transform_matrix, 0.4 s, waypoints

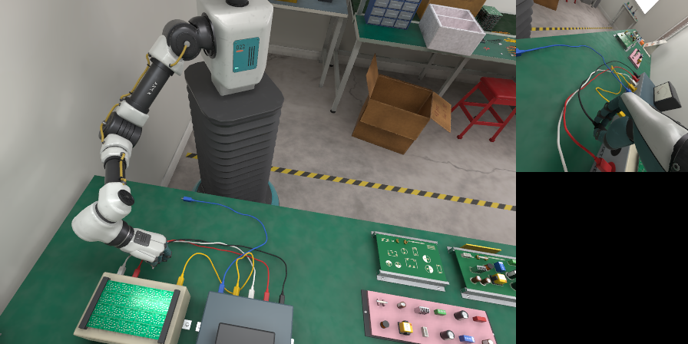R 457 -441 81, 8 -8 -99, 40 91 -4, 9, tips 15 36 124, 24 58 126, 6 60 126, -10 43 56, -22 42 51. Base. Camera 822 -353 870, -53 32 -78, 43 90 8
matrix: -0.911 0.404 0.077 0.457 0.399 0.914 -0.080 -0.441 -0.102 -0.042 -0.994 0.081; gripper: 0.009; thumb: 0.015 0.036 0.124; index: 0.024 0.058 0.126; middle: 0.006 0.060 0.126; ring: -0.010 0.043 0.056; little: -0.022 0.042 0.051
base: 0.000 0.000 0.000

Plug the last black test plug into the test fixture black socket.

matrix: -0.902 0.427 0.066 0.475 0.422 0.903 -0.075 -0.451 -0.092 -0.040 -0.995 0.072; gripper: 0.000; thumb: 0.016 0.042 0.122; index: 0.023 0.054 0.125; middle: 0.006 0.057 0.124; ring: -0.010 0.042 0.058; little: -0.021 0.041 0.053
